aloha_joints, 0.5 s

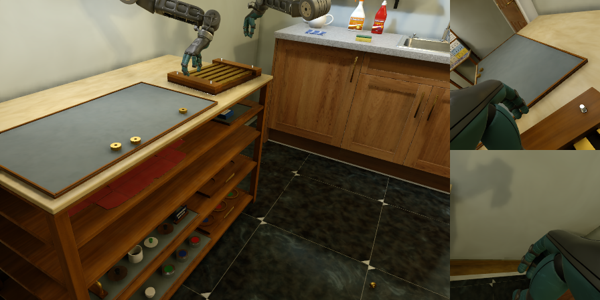R joints -31 16 3 126 11 -58 8, 364 -292 974, 0 0 -100, 100 0 0, 26, tips 15 27 124, 24 67 125, 6 67 125, -10 40 66. L joints 38 24 -123 115 -128 98 56, 34 150 898, 0 1 -100, 50 -86 -1, 64, tips 15 -7 124, 24 -86 125, 7 -86 125, -10 -40 66. Torso joints 580. Base. Camera -1256 595 1295, 78 -38 -50, -41 -91 5
[0.666, 0.410, -2.145, 2.015, -2.232, 1.709, 0.975, 0.67, 0.015, -0.007, 0.124, 0.024, -0.086, 0.125, 0.007, -0.086, 0.125, -0.010, -0.040, 0.066, -0.535, 0.282, 0.059, 2.194, 0.191, -1.009, 0.139, 0.27, 0.015, 0.027, 0.124, 0.024, 0.067, 0.125, 0.006, 0.067, 0.125, -0.010, 0.040, 0.066, 0.580, 0.000, 0.000, 0.000]

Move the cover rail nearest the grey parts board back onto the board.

[0.654, 0.399, -2.159, 1.977, -2.255, 1.685, 0.962, 0.67, 0.015, -0.007, 0.124, 0.024, -0.087, 0.125, 0.007, -0.086, 0.125, -0.010, -0.040, 0.066, -0.534, 0.282, 0.058, 2.194, 0.191, -1.009, 0.139, 0.27, 0.015, 0.027, 0.124, 0.024, 0.067, 0.126, 0.006, 0.067, 0.126, -0.010, 0.040, 0.066, 0.580, 0.000, 0.000, 0.000]
